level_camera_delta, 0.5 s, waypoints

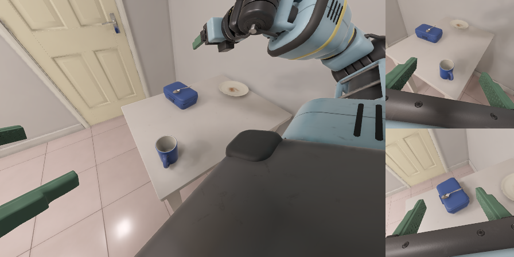R 53 131 512, -39 51 77, 91 7 41, 88. L -196 141 81, 41 42 81, 86 12 -50, 110. Camera 479, 0 74 68, 100 0 0

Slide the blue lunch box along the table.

R421605549461549524500 L500500500
